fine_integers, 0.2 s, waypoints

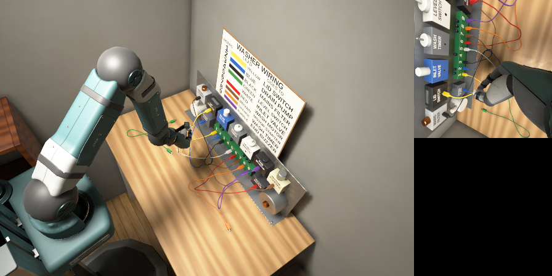R 591 117 212, 80 52 -29, -1 -47 -88, 0, tips 16 35 124, 17 56 125, 6 45 63. Base. Camera 110 -425 1134, 44 40 -80, 73 -68 7
59065,11696,21202,-18893,5803,-9478,50,1643,3497,12381,1695,5553,12532,645,4540,6311,0,0,0

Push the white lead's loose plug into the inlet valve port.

68273,7686,18477,-18516,7335,-9705,0,1925,5913,11370,2025,3189,11415,644,4515,6348,11,1,-2
